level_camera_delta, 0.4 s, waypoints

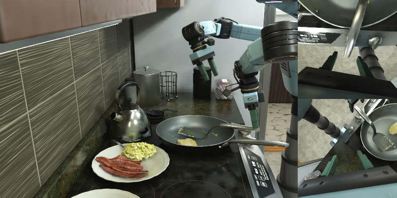R 260 302 1262, 37 91 -21, -70 12 -70, 60. L 382 431 1027, 19 98 -10, 33 3 94, 60. Camera 517, -1 30 95, 100 4 0

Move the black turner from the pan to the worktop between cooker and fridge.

R500500500 L501534500500498500500
